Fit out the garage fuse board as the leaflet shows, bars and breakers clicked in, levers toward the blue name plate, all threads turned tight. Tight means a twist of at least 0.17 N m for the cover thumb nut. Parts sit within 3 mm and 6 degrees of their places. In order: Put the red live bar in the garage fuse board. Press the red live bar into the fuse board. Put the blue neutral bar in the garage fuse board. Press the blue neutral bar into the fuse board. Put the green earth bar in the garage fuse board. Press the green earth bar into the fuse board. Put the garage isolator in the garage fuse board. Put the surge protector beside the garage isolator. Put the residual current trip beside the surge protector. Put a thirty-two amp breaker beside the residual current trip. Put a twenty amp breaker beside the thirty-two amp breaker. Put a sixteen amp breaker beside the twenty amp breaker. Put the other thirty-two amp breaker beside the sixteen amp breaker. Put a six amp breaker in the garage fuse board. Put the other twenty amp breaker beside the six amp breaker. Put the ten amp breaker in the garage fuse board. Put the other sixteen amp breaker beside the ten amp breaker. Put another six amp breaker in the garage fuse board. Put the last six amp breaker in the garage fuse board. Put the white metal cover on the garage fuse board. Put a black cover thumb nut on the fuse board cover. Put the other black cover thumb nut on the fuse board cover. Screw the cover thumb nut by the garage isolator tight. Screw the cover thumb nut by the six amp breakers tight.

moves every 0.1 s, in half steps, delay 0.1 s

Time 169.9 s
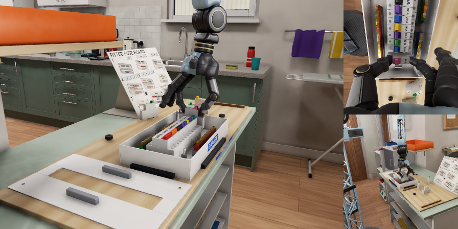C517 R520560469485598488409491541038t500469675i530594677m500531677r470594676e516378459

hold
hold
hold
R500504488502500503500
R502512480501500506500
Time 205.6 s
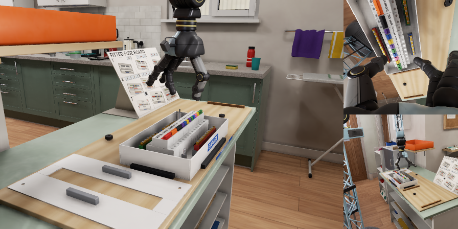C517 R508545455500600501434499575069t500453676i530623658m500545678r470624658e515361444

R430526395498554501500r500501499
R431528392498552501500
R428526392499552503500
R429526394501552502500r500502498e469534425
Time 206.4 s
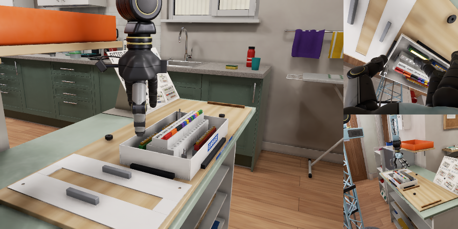C517 R480556413500600500502500600070t500453676i530624657m500545678r470623659e503375417

R442524411499544503500e484536432
R450524423499538503500e488532439
R457524435499532503500
R465528448499526503500
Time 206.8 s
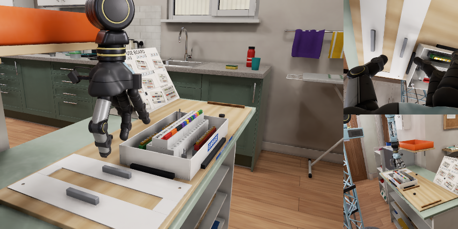C517 R468561395500600500532500595070t500453676i530624657m500545678r470623659e501382405

R475534464498518501500
R485532479500510500500
R492526491500504500500
R498516497
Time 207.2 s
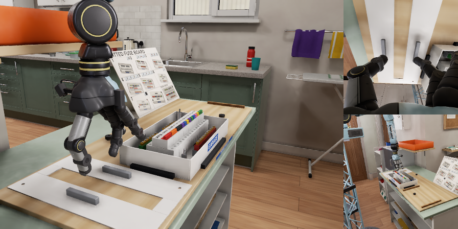C517 R464568388500600500543499590070t500453676i530624657m500545678r470623659e499389400

hold
hold
hold
hold
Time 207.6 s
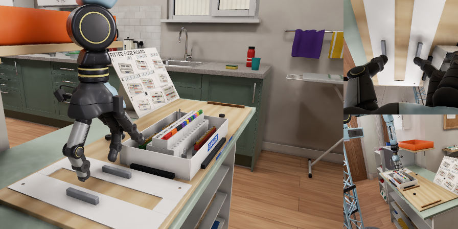C517 R464569388500600500543500590070t500453676i530624657m500545678r470623659e499390400

hold
Rt500493503i500496504m500507502r500498502
Rt500478505i500485512m500520504r500490508
Rt500464502i500474518m500535502r500478515
Rt500464498i500473516m500534498r500472516
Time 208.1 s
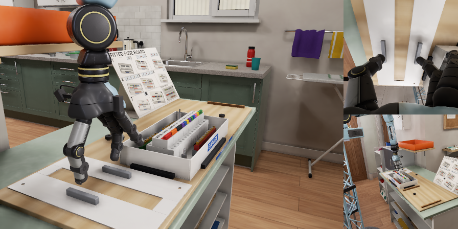C517 R464569388500600500543500590110t500433680i530611668m500566682r470610669e499390400

Ri500480510m500520497
Rt500487497m500512497
Rt500494498r500498500
hold
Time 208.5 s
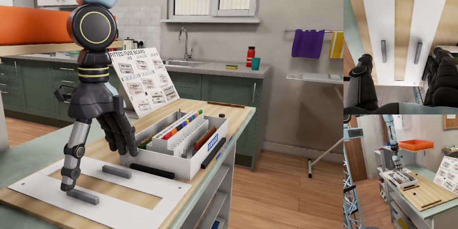C517 R464569388500600500543500590152t500408677i530591678m500589679r470591678e499390400

R501502502t500501499i500497501m500499500r500498500
R501512502t500504499i500494500m500496500r500495500
R501524502m500496500
R500538500t500504500i500496500m500496500r500496500
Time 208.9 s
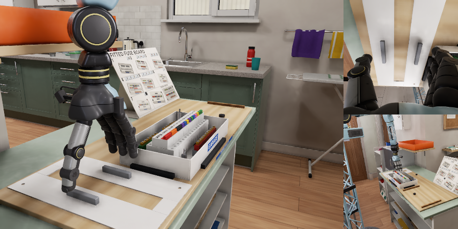C517 R464571389500600500543500590151t500412676i530585678m500586679r470586679e499392400

R500546500t500504500i500495500m500496500r500496500
R503540501i500495500m500496500r500496500
R501526502500500500500t500503500i500496500m500497500r500496500
Rt500503499i500496499m500497499r500497499
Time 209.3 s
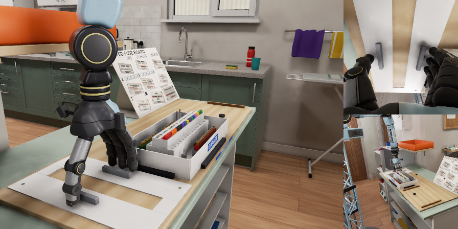C517 R464579389500600500543500590142t500416676i530580678m500581679r470581679e498399400

R500504500i500496499m500497499r500497499
Rt500503500i500495500m500496500r500496500
Rt500504500i500494500m500495500r500495500
Rt500504500i500494500m500495500r500495500
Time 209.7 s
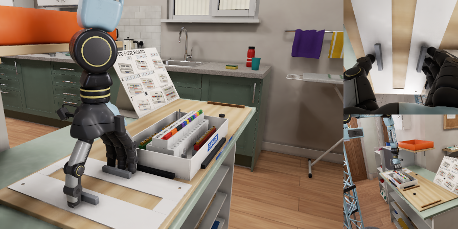C517 R464579389500600500543500590134t500419676i530574678m500577678r470576678e498400400

R500500500t500504500i500494500m500495500r500495500
Rt500504500i500500501m500495500r500495500
Rt500504500m500495500r500495500
Rt500501500m500495500r500499500
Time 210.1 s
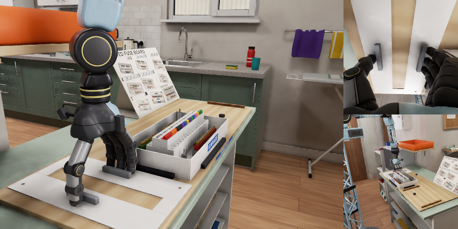C517 R464579389500600500543499590125t500423676i530573678m500572678r470572678e498400400

R499500498500500500500t500504501i500496501m500497501r500497501
Rt500514502i500490501m500492501r500491501
Rt500525503i500485501m500487502r500486502
Rt500527502i500484501m500485502r500484502
Rt500527501i500483501m500484501r500483501
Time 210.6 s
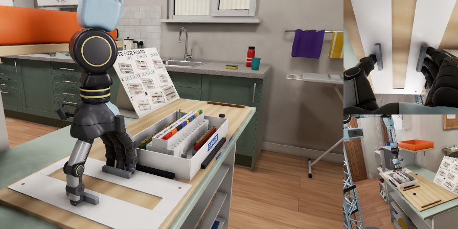C517 R464579389500600500543499590123t500425676i530571678m500571678r470571678e498400400

hold
Rm500484501
Ri500484501
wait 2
R500490500
R500474500
R500448500
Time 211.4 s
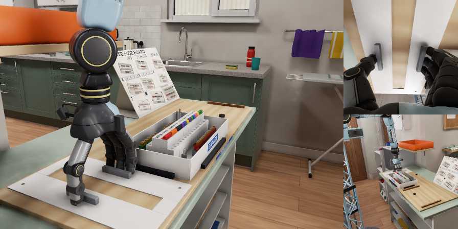C517 R464578389500600500543499590122t500425676i530571678m500570678r470570678e498398399

R501426502500498500500e508430509
R508408509500492500500e513414520
R513404518500486500500e516410530
R524412530499478498500
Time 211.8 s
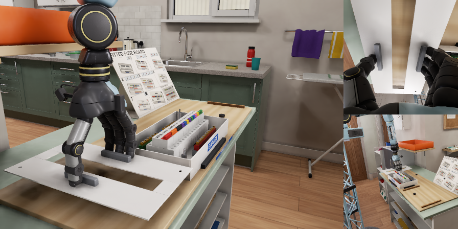C517 R465564390500600501540500592122t500425676i530570678m500570678r470570678e500382402

R534430543501470497500
R546456563501456497500
R555478574500446500500
R565490589499436498500
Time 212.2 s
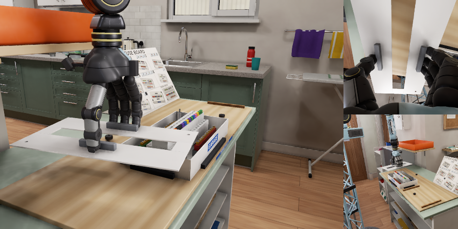C517 R472552399500600501516499599122t500425676i530570678m500570678r470570678e504371412

R571494595499432498500
R574494600502428499500
R575494597500428500500
R571494590501432497500
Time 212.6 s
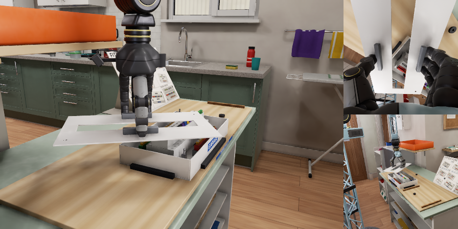C517 R486551418499600501467499594122t500425676i530570678m500570678r470570678e507367423

R567496588501438497500
R560496581501442497500
R556494571500448500500e503496505
R550496561502454499500
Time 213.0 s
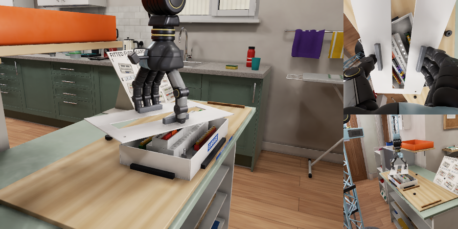C517 R499550435500600500429500571122t500425676i530570678m500570678r470570678e509365430

R544498552502460499500
R536506543502468499500
R530512538502474499500
R521522527502482499500
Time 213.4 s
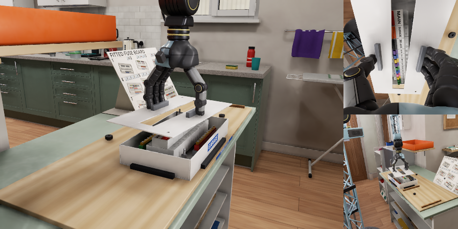C517 R507551445500600500413500549122t500425676i530570678m500570678r470570678e506368424

R512526516502488499500
R507526507
R501518502500498500500
R500508500
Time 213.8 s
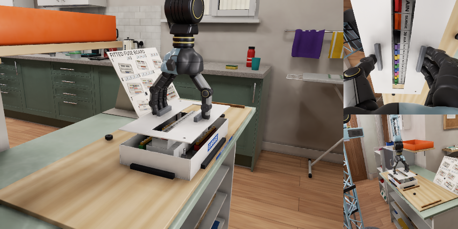C517 R510556449500600501409500542122t500425676i530570678m500570678r470570678e504374421

hold
hold
hold
R502498499
R502498499500498500500
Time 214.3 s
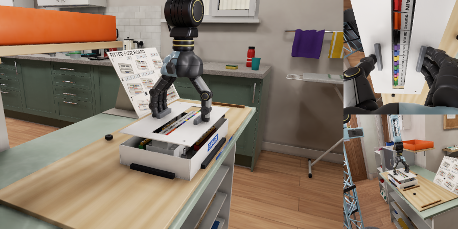C517 R510557448500600501409500542122t500425676i530570678m500570678r470570678e504375421

hold
hold
R500504500
R500510500498498501500
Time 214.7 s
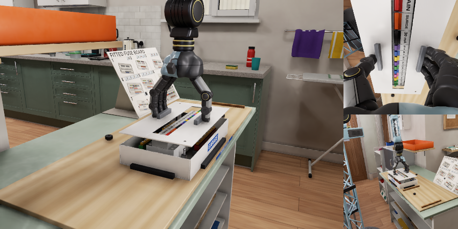C517 R510557448500600501409500541122t500425676i530570678m500570678r470570678e504375421

R500514500
R501512502
R500514500
R500512500e494518487
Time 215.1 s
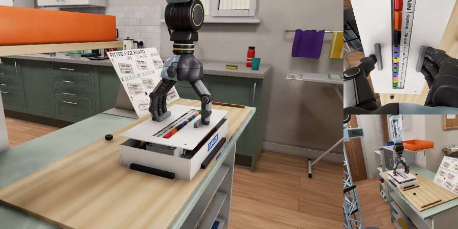C517 R510560449500600500408500540122t500425676i530570678m500570678r470570678e503379421

R499510498e495516489
R502508499
hold
hold
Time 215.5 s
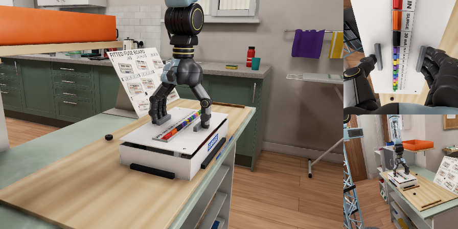C517 R510563448500600500409500541122t500425676i530570678m500570678r470570678e502382419

R500498500
hold
hold
hold
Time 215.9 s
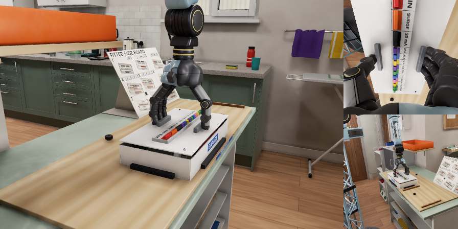C517 R510563448500600500409500540122t500425676i530570678m500570678r470570678e502382419

R500502500
R500508500
R500512500
R500510500
R500506500
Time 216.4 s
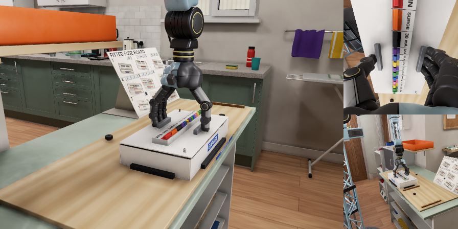C517 R510565448500600500409500540122t500425676i530570678m500570678r470570678e501384419

hold
hold
R502504499t500514502i500493501m500493501r500492501
R502506499t500501500i500500501m500500501r500500501
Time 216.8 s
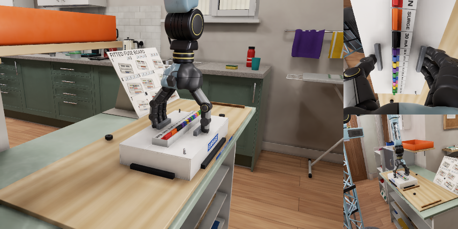C517 R510565448499600500409500540122t500424676i530570678m500570678r470570678e501384419

R502504499t500499500i500501500m500501500r500501500
R500500500
R500494500t500499500i500501500m500501500r500501500
R500484500
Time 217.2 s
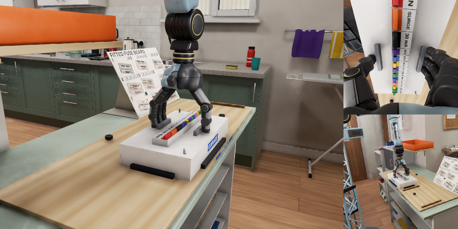C517 R510565448499600500408500540127t500422675i530572678m500572678r470572678e501384419

R502474499t500496500i500505500m500505500r500505500
R500470500t500493500i500507500m500508500r500508500
R502480499t500492500i500510500m500510500r500510500
Ri500507500
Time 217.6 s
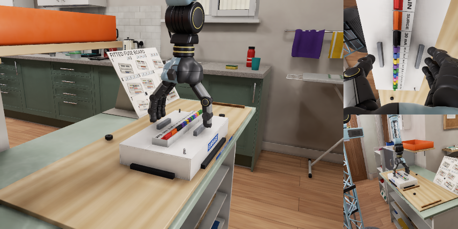C517 R510560448499600500408500540141t500416675i530580678m500581678r470580678e503379420

Rt500498500i500503500
hold
hold
hold
hold
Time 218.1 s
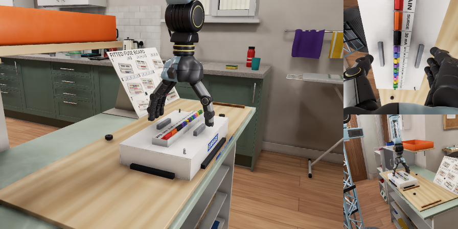C517 R510560448500600500408500540147t500414675i530584678m500584678r470584678e503379420

Rt500499501i500507498m500501500r500507498
Rt500497501i500518494m500503500r500521493
Rt500495500i500531486m500505500r500527488
Rt500495500i500532482m500505500r500526487
Rr500518489
